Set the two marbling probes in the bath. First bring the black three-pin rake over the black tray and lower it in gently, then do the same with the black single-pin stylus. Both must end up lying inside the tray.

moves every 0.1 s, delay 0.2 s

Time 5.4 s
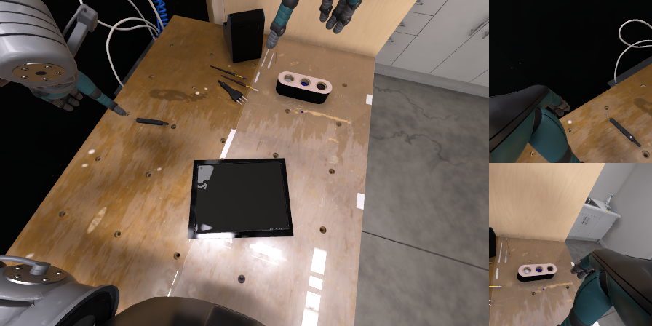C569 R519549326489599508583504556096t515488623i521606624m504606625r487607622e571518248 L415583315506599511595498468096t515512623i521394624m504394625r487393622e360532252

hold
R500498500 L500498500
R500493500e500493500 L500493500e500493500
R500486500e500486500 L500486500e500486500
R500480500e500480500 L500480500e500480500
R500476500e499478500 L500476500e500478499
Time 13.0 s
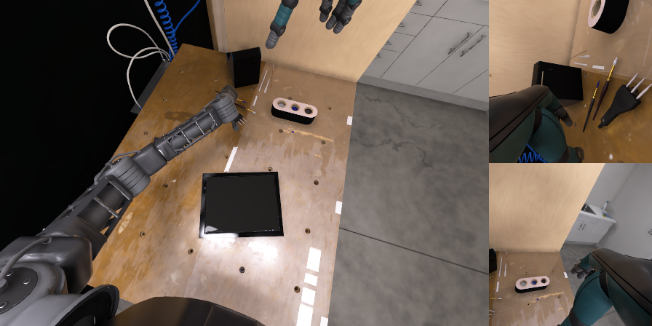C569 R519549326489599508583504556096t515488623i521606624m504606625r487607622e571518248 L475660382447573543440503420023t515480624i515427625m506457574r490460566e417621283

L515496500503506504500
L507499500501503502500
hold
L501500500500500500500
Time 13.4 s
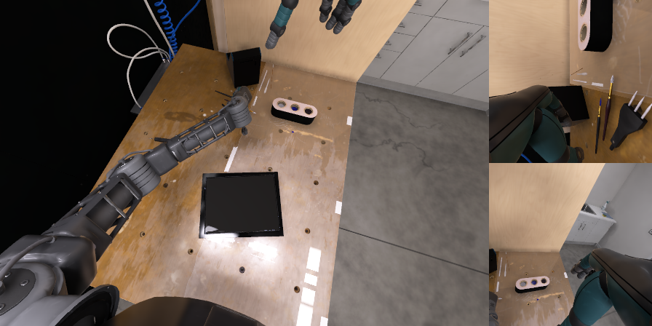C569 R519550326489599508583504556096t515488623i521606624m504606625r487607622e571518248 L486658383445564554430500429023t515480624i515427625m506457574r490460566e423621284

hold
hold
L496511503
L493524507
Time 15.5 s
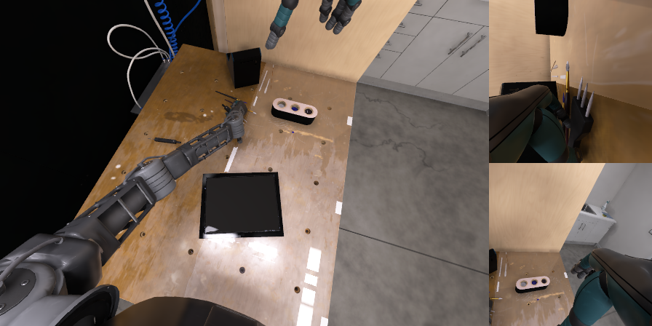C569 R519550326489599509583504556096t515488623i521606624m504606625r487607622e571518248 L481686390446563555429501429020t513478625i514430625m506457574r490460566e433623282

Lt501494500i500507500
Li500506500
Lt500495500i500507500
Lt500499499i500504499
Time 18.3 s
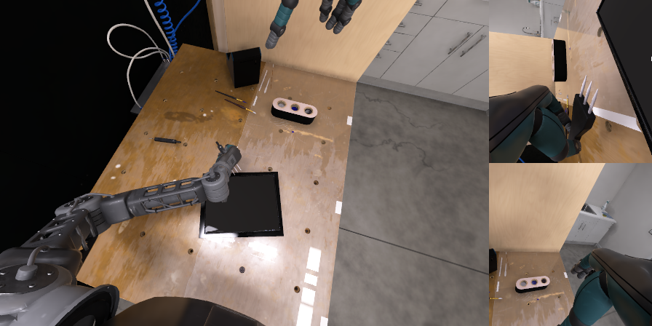C569 R519550326489599508583504556096t515488623i521606624m504606625r487607622e571518248 L476668323456565562419500442007t515468624i515439625m507455563r489457555e390629258

L496500445499503500500
L496500446499503500500
L496503447500503500500
L497507451500503500500
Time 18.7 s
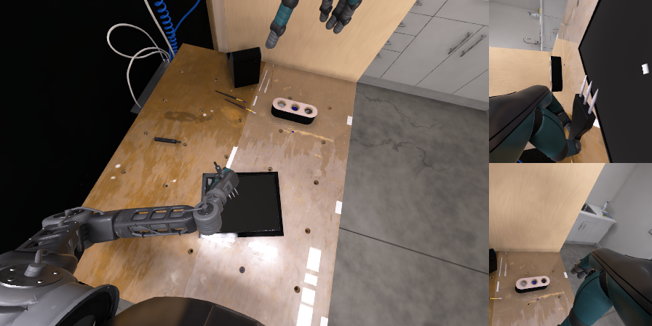C569 R519549326489599508583504556096t515488623i521606624m504606625r487607622e571518248 L475668300460566563416500446007t515468624i515439625m507455563r489457555e384629249

L498513466499502500500e495500488
L499517482
L500512495500501500500
hold
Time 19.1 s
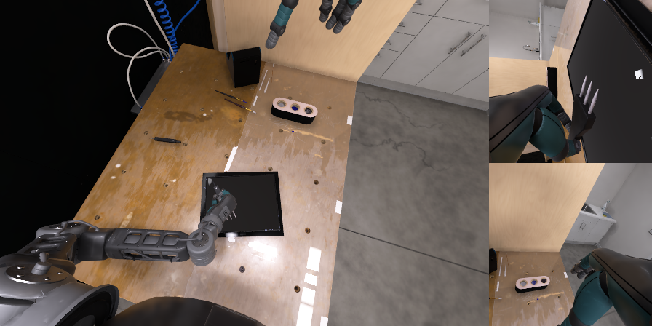C569 R519550326489599508583504556096t515488623i521606624m504606625r487607622e571518248 L474672282462566565414500450007t515468624i515439625m507455563r489457555e381630241

hold
hold
hold
hold
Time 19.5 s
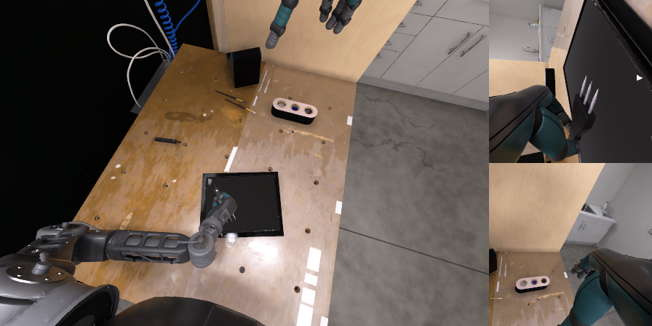C569 R519550326489599508583504556096t515488623i521606624m504606625r487607622e571518248 L474675282463566565413500450007t515468624i515439625m507455563r489457555e380630241

L500504500
L500509500
L500511499
L500511500
L500511500
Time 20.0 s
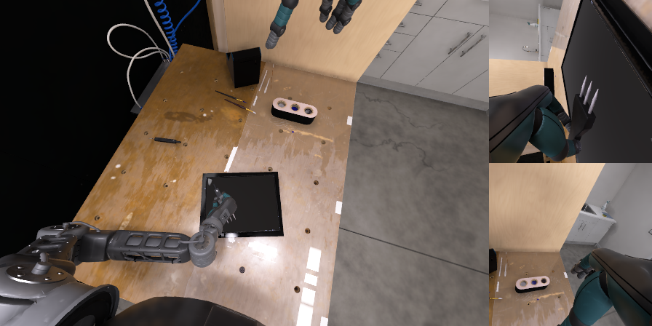C569 R519550326489599508583504556096t515488623i521606624m504606625r487607622e571518248 L474677282463566565413500450007t515468624i515439625m507455563r489457555e381630240

L500511500
L500510499
L500509500
L500506500
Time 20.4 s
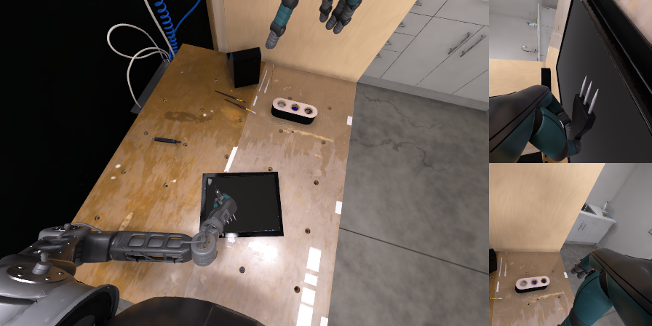C569 R519550326489599508583504556096t515488623i521606624m504606625r487607622e571518248 L474681282462566565413500450007t515468624i515439625m507455563r489457555e381630240

hold
hold
hold
L500498500t501487496i502513496r500500501
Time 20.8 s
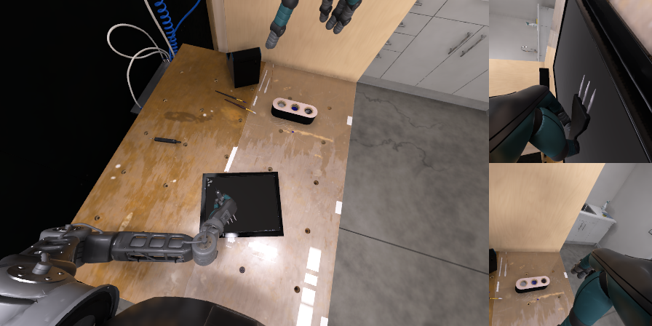C569 R519550326489599508583504556096t515488623i521606624m504606625r487607622e571518248 L474683282463566565413500450007t515468624i515439625m507455563r489457555e382631239

L500497500t501496498i501504498m500502503r501502505
L500497500t500506500i500494500m500500506r501501505
L500497500t500509500i500490500m500501507r501503507
L500488501t499509500i499490500r500501507
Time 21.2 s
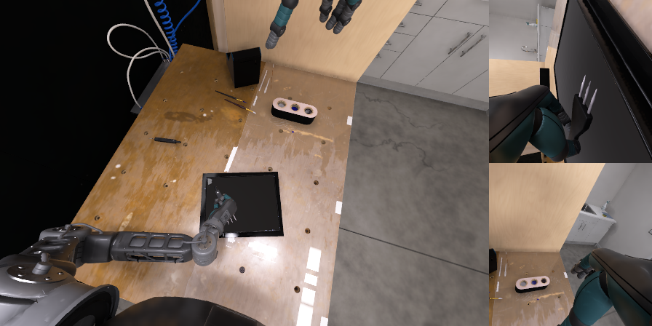C569 R519550326489599508583504556096t515488623i521606624m504606625r487607622e571518248 L474683282463566565413500450007t515469624i516438625m507456565r490458558e381631239

L498478503500499500500t500506500m500500502
L491470511500496500500t500502500i500498500m500500502
L482470521500492500500m500500502
L474478531501488500500i500501500m500500504e491489512
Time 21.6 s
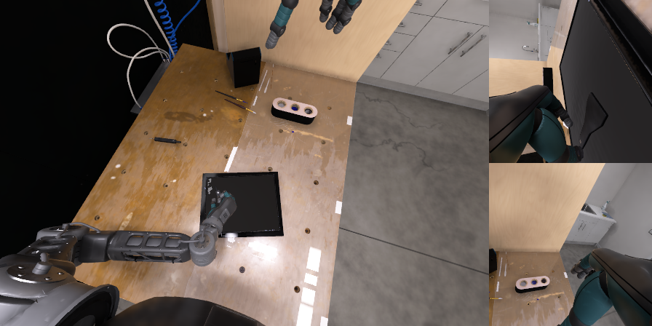C569 R519550326489599508583504556096t515488623i521606624m504606625r487607622e571518248 L473676282462566564414500449021t515478624i515428625m507456570r490460566e381630240

L469489537501485500500e491489513
L467497540500484500500
L466501540500484500500
L466502540500484501500
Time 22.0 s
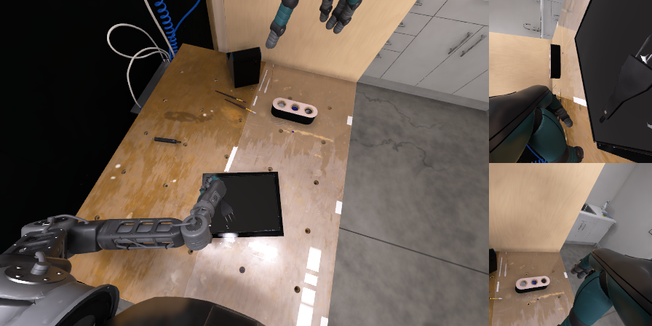C569 R519549326489599508583504556096t515488623i521606624m504606625r487607622e571518248 L462669295451566557424500435021t515478624i515428625m507457574r490459566e377625244

L466501541500484501500
L467501541500485500500
L466501541501485500500
L465502540501484500500e500494511
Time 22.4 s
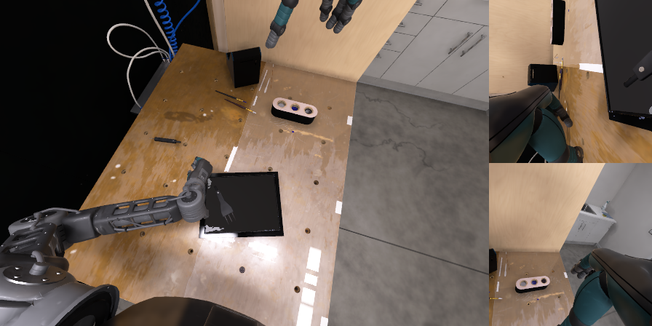C569 R519549326489599508583504556096t515488623i521606624m504606625r487607622e571518248 L447669311440566544441500419021t515478624i515428625m507456574r490459566e374622247

L466501540500484500500
L466501541500485500500
L466501541500485500500
L467501540500485501500
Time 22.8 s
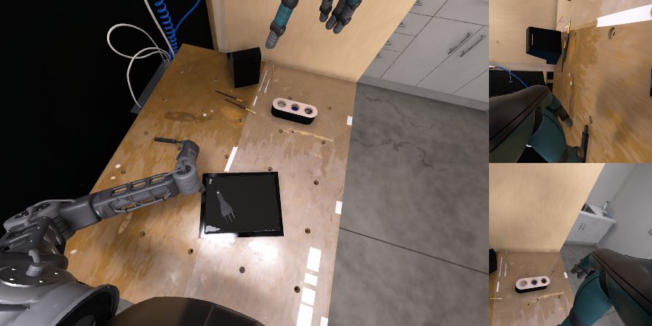C569 R519549326489599509583504556096t515488623i521606624m504606625r487607622e571518248 L432670328431566529461500408021t515478624i515428625m507456574r490459566e374620251

L468501538501486501500
L474501531501488500500
R500500500 L481501521500491500500
L491500511
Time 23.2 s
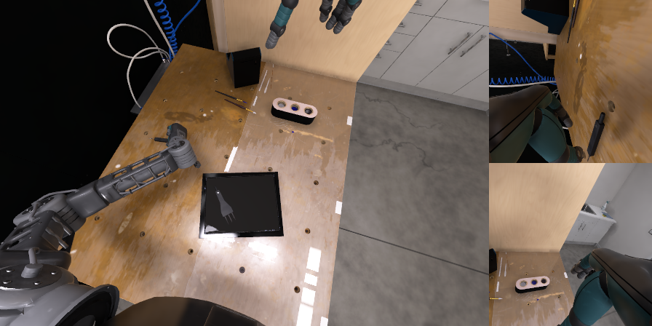C569 R519549326489599509583504556096t515488623i521606624m504606625r487607622e571518248 L418670343426566514481500402021t515478624i515428625m507456574r490459566e378621256

L497500504
hold
hold
L493509502
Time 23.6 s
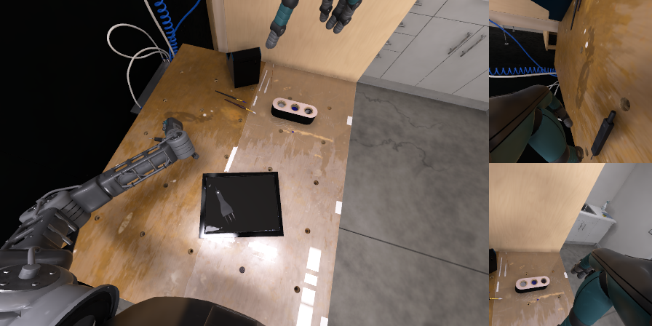C569 R519549326489599508583504556096t515488623i521606624m504606625r487607622e571518248 L414670347426566510487500401021t515478624i515428625m507456574r490459566e380621258

L485519504
L481526504
L483527504
L491524502
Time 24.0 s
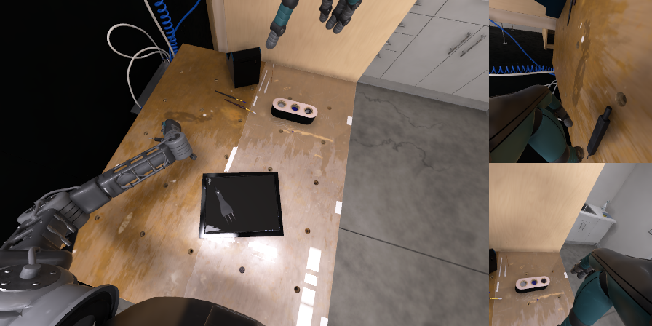C569 R519549326489599508583504556096t515488623i521606624m504606625r487607622e571518248 L410675348425566510487500401021t515478624i515428625m507456574r490459566e379621257

L497519501
L500514500e503502501
L500511500
L500506500
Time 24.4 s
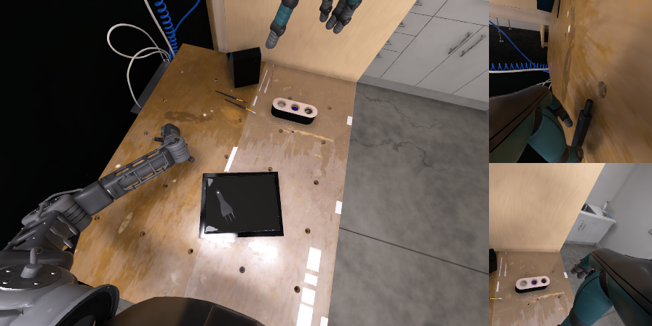C569 R519549326489599508583504556096t515488623i521606624m504606625r487607622e571518248 L407685349425566510487500401021t515478624i515428625m507456574r490459566e380623256

hold
Lt502497500i501503500
Lt502492499i501507499m500500497r500500498
L500502499t502487498i502511498r500500497
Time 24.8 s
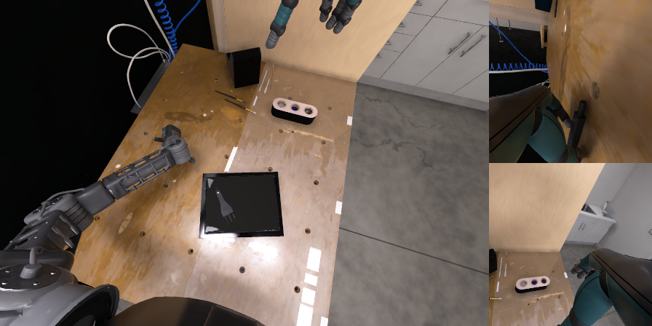C569 R519549326489599508583504556096t515488623i521606624m504606625r487607622e571518248 L407686349425566510487501401021t514479624i515429625m507456574r490459566e381623257

L500500499i502511498m500500497
L500498498t501491498i501509498m500500497r500500497
Lt501495499i501506499m500500497r500500497
Lt501499500i500501500m500500497
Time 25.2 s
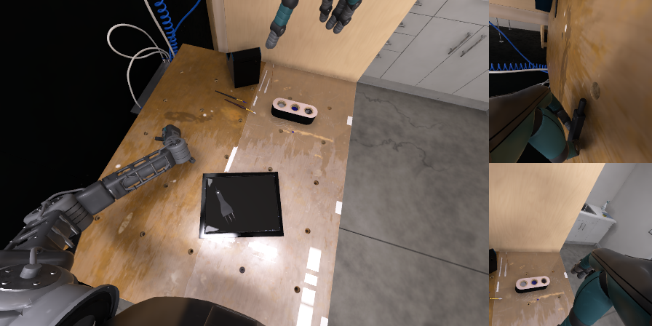C569 R519549326489599508583504556096t515488623i521606624m504606625r487607622e571518248 L407686349426566510486500401005t515467622i516438624m507457571r490459563e381623257

Lt500501501i499499501m500500497r500500497
Lm500500497
Lt500499500i500501500r500499498
Lt500498500i500502500
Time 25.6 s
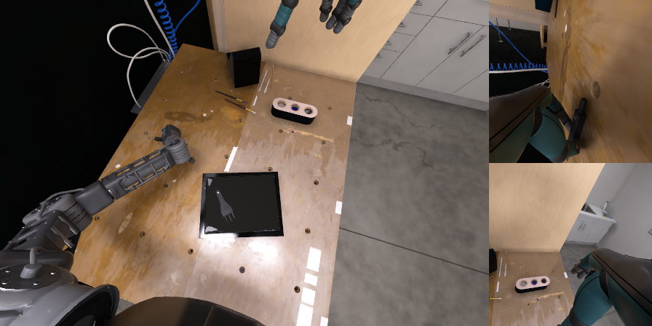C569 R519549326489599508583504556096t515488623i521606624m504606625r487607622e571518248 L407686349426566510487500401006t516468623i516438624m507456567r490459560e380623257

Lm499500501r500499500
Lt500498500i500502500
Lt500498500i500503500
hold
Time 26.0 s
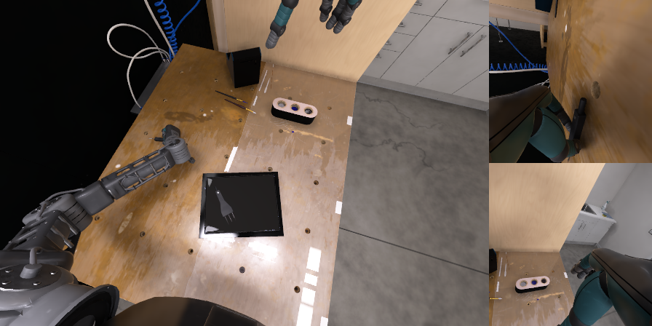C569 R519549326489599508583504556096t515488623i521606624m504606625r487607622e571518248 L407686349426566510487500401005t516468624i515438625m506456566r490458559e380623257

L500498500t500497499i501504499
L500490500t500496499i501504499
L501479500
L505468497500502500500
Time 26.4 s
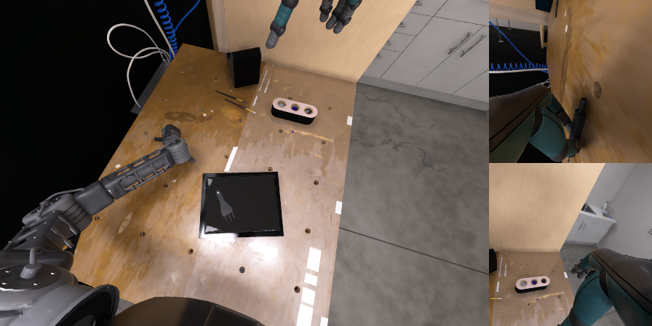C569 R519549326489599508583504556096t515488623i521606624m504606625r487607622e571518248 L407685349426566510487500401005t516467624i516439625m506457567r490458559e380623257

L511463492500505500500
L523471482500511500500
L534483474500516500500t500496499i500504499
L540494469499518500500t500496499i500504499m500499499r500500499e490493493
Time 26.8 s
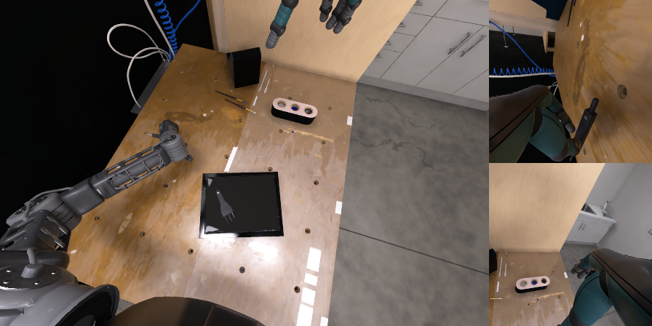C569 R519549326489599508583504556096t515488623i521606624m504606625r487607622e571518248 L410672347426566514481501402001t516465623i516441625m506456567r490458559e376619256

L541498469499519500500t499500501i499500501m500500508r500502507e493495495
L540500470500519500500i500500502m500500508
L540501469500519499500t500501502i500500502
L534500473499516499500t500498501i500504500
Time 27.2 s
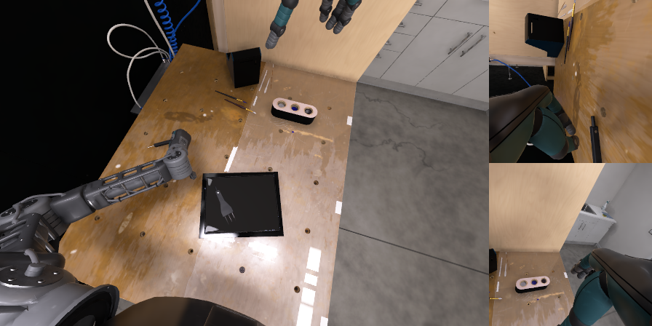C569 R519550326489599508583504556096t515488623i521606624m504606625r487607622e571518248 L427669335432566533456500410000t515463623i516443625m506457570r490460562e372616253

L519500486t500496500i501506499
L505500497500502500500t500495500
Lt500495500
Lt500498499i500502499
